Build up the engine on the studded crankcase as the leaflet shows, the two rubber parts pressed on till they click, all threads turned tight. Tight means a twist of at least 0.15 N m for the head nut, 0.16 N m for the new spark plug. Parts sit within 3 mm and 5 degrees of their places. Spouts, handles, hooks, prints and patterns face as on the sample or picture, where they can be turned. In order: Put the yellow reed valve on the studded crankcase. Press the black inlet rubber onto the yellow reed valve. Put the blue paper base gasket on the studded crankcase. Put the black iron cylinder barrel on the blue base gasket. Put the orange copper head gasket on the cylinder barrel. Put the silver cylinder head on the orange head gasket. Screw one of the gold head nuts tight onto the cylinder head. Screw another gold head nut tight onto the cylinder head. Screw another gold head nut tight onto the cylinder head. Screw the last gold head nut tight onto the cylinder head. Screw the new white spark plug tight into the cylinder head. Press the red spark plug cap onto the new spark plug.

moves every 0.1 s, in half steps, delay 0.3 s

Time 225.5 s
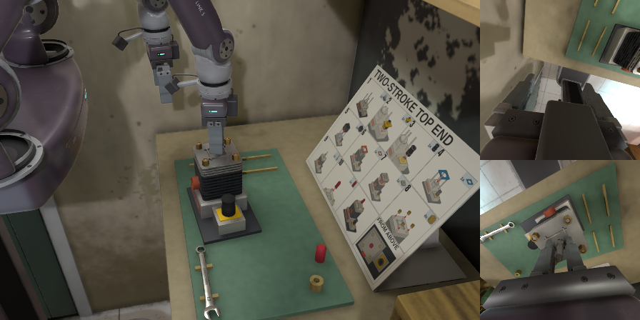C535 R490630440501600500492500600024e462517409 L454620487500600500528500404094e436496475

R497498499500384500500
R497498497500384500500
R498498496500384500500
R499500498500384500500
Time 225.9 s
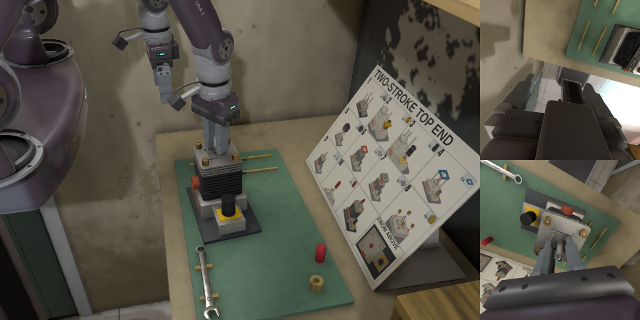C535 R490629440501600500420500560024e461517409 L454620487500600500528500404094e436496475

R499500498500384500500
R499498498500384500500
R499498498500384500500
R497498499500384500500
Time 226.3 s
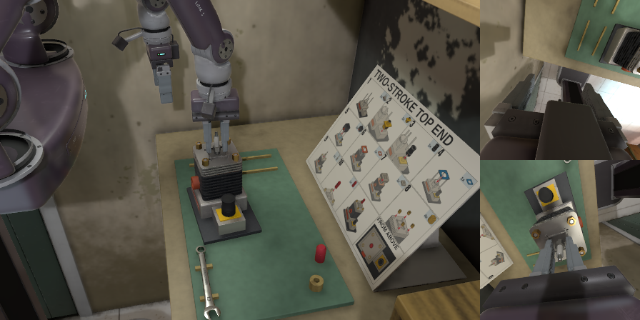C535 R490630440501600501402501479024e461517409 L454620486500600500528500404094e436496475

R497498497500384500500
R498498496500388500500
R498498496500408500500
R499498498500434500485
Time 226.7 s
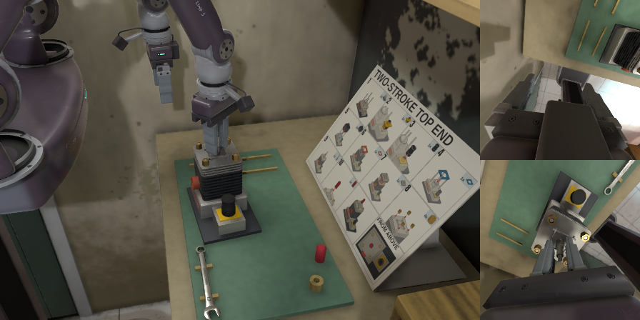C535 R490630440500600501452501412024e462517409 L454620487500600500528500404094e436496475

R499498498502464499500
hold
hold
R497498497500506500500
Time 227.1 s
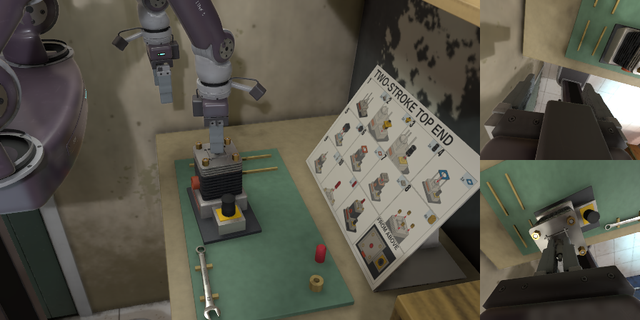C535 R490630440500600500510500401015e462517409 L454620487500600500528500404094e436496475

R498498496500536500504
R498498496500570500500
R498498496500596500500
R498498496500610500500
